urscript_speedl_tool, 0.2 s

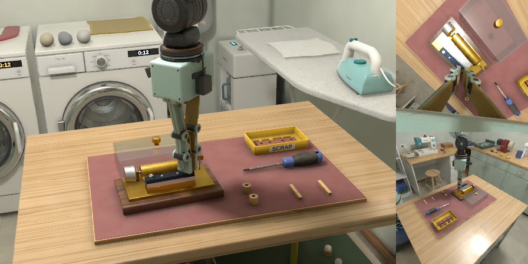R -42 551 1068, 0 100 0, 56 0 83, 9. Camera 652, -1 41 91, 100 3 0

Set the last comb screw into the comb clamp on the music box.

speedl(in_tool([0.000, -0.001, 0.000, 0.00, 0.00, 1.51]), a=5)
rq_move(255)
